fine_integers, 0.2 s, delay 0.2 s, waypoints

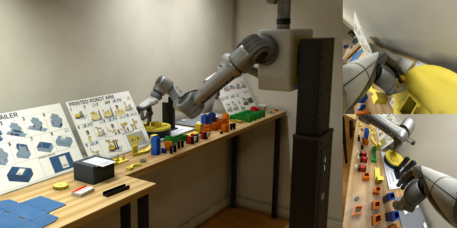R 528 -157 191, 0 0 -100, 67 74 0, 43, tips 14 21 134, 26 80 135, 7 80 135, -11 43 71. L 703 242 88, 1 -1 -100, -44 -90 1, 24, tips 15 -30 134, 25 -71 136, 7 -69 135, -11 -44 69. Base. Camera -758 2057 604, 57 -80 -20, -82 -58 0
52759,-15725,19142,-11212,-29325,50,4289,1368,2092,13431,2572,7977,13496,725,8024,13533,-1068,4339,7130,70292,24193,8780,30492,-7089,139,2399,1513,-2987,13440,2518,-7083,13569,683,-6929,13515,-1088,-4368,6860,0,0,0

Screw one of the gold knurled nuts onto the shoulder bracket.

52677,-15712,19200,-11113,-29373,-18,4301,1353,2102,13430,2577,7991,13499,712,8108,13505,-1066,4337,7138,70320,24145,8705,30244,-8630,29,360,1689,-4928,12908,2420,-6195,13338,600,-6075,13237,-1090,-4360,6829,33,46,-2
